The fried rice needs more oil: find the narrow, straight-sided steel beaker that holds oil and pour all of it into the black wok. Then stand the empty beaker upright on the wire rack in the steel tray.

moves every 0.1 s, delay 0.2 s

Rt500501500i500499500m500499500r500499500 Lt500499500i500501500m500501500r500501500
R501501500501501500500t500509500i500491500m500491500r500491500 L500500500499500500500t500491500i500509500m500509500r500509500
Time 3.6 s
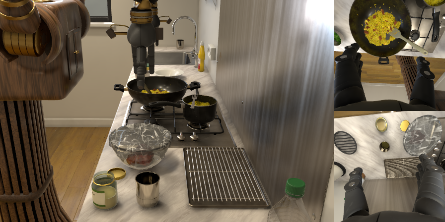C522 R485564480500600500498500600126t500425645i523574647m500574647r477574647e408472460 L482577665500600500501500400126t500576645i523426647m500426647r477426647e411476688

R502502501503502500500t500512500i500488500m500488500r500488500 L500500499497501499500t500488500i500512500m500512500r500512500
R505505502506504499500i500492500m500492500r500492500 L501500499495502497500t500489500i500511500m500511500r500511500
R509509503510507499500t500508502i500498501m500498501r500498501 L502501498492503496500t500491500i500510500m500510500r500510500
R513514505514510499500t500498499i500498499m500498499r500498499 L503501496488504495500t500493500i500504500m500504500r500504500
R516519506517513499500t500500499 L504501496487505493500i500504500m500504500r500504500
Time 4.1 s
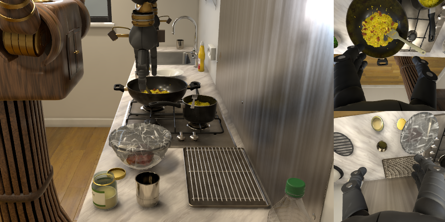C522 R486566481501600507503493600109t500436646i523563647m500563647r477563647e409474458 L483577665503600494499494400108t500564645i523438647m500438647r477438647e409479692

R516522507518515499500t500501498i500498499m500498499r500498499 L506501495487505492500t500501500
R516522508519516499500t500510501i500496501m500496501r500496501 L506501494486505492500t500488502i500509501m500509501r500509501
R515522509519517499500t500523502i500489502m500489502r500489502 L507501493487506492500t500498499i500501500m500501500r500501500
R513522510519517500500t500499500i500501500m500501500r500501500 L507501493488507492500t500490500i500505500m500505500r500505500
R513522509518518501500t500494499 L508500493488507491500t500481499i500510500m500510500r500510500
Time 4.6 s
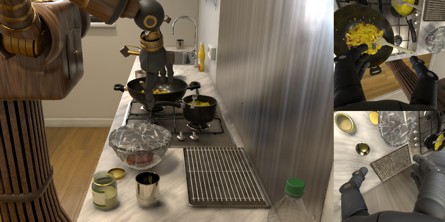C522 R496578487510590542532458585097t500443646i523558647m500558647r477558647e414492442 L486578661516593466485468407091t500555647i523447647m500447647r477447647e399506712

R512522509517518502500i500506499m500506499r500506499 L509500492488506491500t500503499i500498499m500498499r500498499
R511520510517519502500 L509501491488506491500
R511519510517519502500 L510500491489507490500e502561509
R509519509516519502500 L512500490490508489500i500496500m500496500r500496500e504558503
R508519507515520503500 L513500488490508489500e507558499
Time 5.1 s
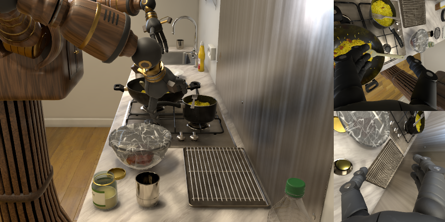C522 R503589492524575562557437553105t500438645i523560647m500560647r477560647e415506434 L491578656525580445468453418089t500553646i523446647m500446647r477446647e397532720

R508517507515521504500 L514500486490508488500e513561491
R507516506514521504500 L516500486490508488500e517561486
R506516505513520504500 L518501485491509488500
R505515504513521505500 L519502483492509488500
R503515502512521506500 L521502480492509487500
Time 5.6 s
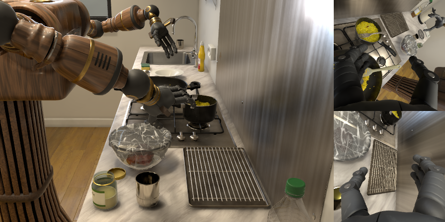C522 R508599496547557567575434503105t500438645i523560647m500560647r477560647e412524427 L500577648530559425442449436096t500557645i523444647m500444647r477444647e406572715

R502514500511521506500 L523502478493509487500
R501511499509517505500 L519502481495507490500
R500506500505510503500 L511502488498504494500
R499503500502505502500 L505501494499502497500
R499501501501504501500 L504500496499502498500
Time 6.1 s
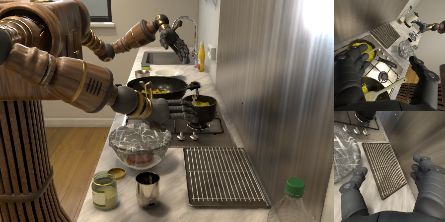C522 R510606496563551559576444466105t500438645i523560647m500560647r477560647e409533425 L511579638529545416425456451096t500557645i523444647m500444647r477444647e420594699

R499501500501504501500 L504500495499502498500
R500502499502504501500 L505501494499502498500
R500503499502504501500 L506501494500502498500
R500502500502504501500 L506501494500502497500
R500500500503504501500 L505500494499502497500
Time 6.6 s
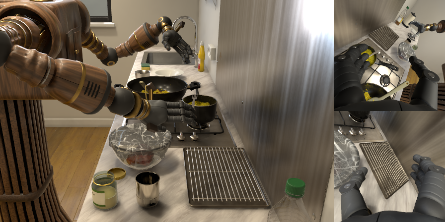C522 R509607496567550555574447459105t500438645i523560647m500560647r477560647e408534424 L514579635527543414421459455096t500557645i523444647m500444647r477444647e425598693

R499501500502504501500 L504501495499502498500
R498503499502505502500e496507499 L506501493499502497500
R497506497504510504500 L513503485499505495500
R496509495506515506500e485526497 L520505476498508493500
R495511494507517506500e482531497 L525506469498509492500
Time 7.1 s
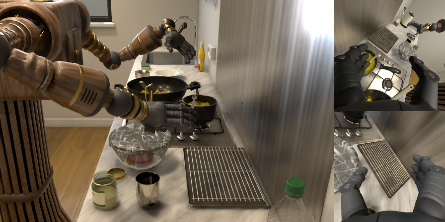C522 R509609496571550550570452447105t500438645i523561647m500560647r477560647e406538424 L518580630525539411416464460096t500557645i523444647m500444647r477444647e431603685

R494512492507519507500e487524499 L527507465499509491500
R492511492507521508500e493512500 L527508462500510491500
R489510491507522509500e499502500 L527508460501510492500
R488510489507523509500e502495500 L526509459501509493500
R486509488507523508500e502497500 L525510457501508493500
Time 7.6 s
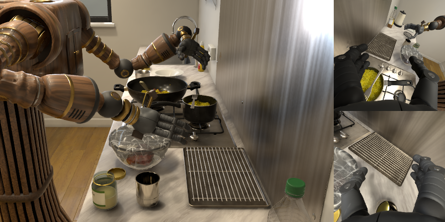C522 R505615491578556528550471419105t500438645i523561647m500560647r477560647e400548423 L533584610513534407405477479096t500557645i523444647m500444647r477444647e450605659

R485508488506522508500e496506500 L524510456501507494500
R483507487505522508500e491512500 L523509457502506494500
R481507486505522509500e489518501 L522510457502505493500
R481507486506521509500e489523502 L522510458502503493500
R481506486506521509500 L521510461502501494500
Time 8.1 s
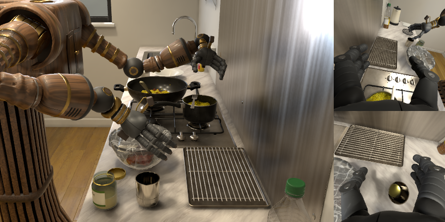C522 R496620483575566502514487402105t500438645i523561647m500561647r477561647e398553423 L547590586503535406401490493096t500557645i523444647m500444647r477444647e463597637

R481505487505522509500 L517509468502500494500
R482505488505521509500 L513508476501499495500
R483504491506520508500 L508505484501499497500
R486503492505518507500 L505502491501499498500
R489503495504514505500
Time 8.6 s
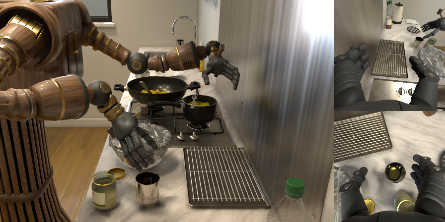C522 R486624475559579482475497403105t500438645i523561647m500561647r477561647e391569426 L555595569505537407400499494096t500557645i523444647m500444647r477444647e468589626

R492502496503510504500
R495501497502507503500
R498500498501504502500
hold
hold
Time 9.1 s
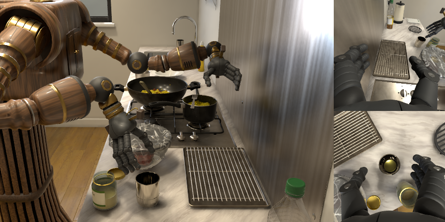C522 R483625473549584477458500409105t500438645i523561647m500561647r477561647e390578430 L556595569506538408400500494096t500557645i523444647m500444647r477444647e468589626

R500507499t500506500i500496500m500496500r500496500
R500515498
R502526497i500496500m500496500r500496500
R504534496i500496500m500496500r500496500
R505535497500501499500i500496500m500496500r500496500
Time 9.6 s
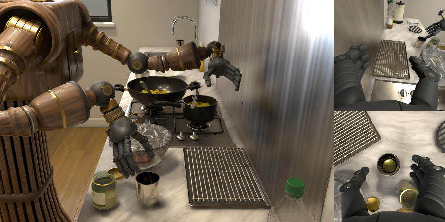C522 R483632472549584477458500409097t500442645i523557647m500557647r477557647e385588435 L556595569506538408400500493096t500557645i523444647m500444647r477444647e468589626

R505531497t500503500i500494500m500494500r500494500
R504521499500500500500t500509500i500489500m500489500r500489500
R502511499t500510500i500489500m500489500r500489500
R501504499t500509500i500489500m500489500r500489500
R500501500t500507500i500488500m500488500r500488500
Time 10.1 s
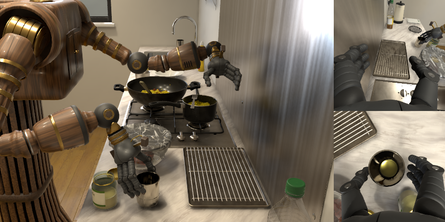C522 R485646471549584477457500410080t500449645i523546647m500546647r477546647e379605449 L556595569506538408400500493096t500557645i523444647m500444647r477444647e468589626

Rt500496500i500500499m500500499r500500499
Rt500506500i500497500m500497500r500497500
Rt500520498i500492499m500491499r500492499
Rt500538492i500480497m500479497r500480497
hold
